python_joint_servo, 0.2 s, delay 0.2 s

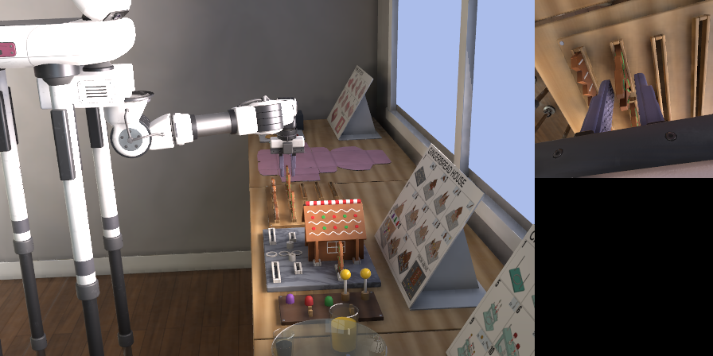R joints -6 94 -99 80 -84 82 -7, 662 423 871, -1 1 -100, 100 2 -1, 25. Torso joints 642. Base. Camera 589 -1731 1529, 0 95 -30, 100 -1 -4
arm.servo_j([-0.099, 1.635, -1.722, 1.389, -1.474, 1.430, -0.116])
arm.gripper.move(0.025)
torso.move(0.642)
base.move(0.000, 0.000, 0.000)

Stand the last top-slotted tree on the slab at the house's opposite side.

arm.servo_j([-0.101, 1.623, -1.735, 1.391, -1.490, 1.413, -0.110])
arm.gripper.move(0.017)
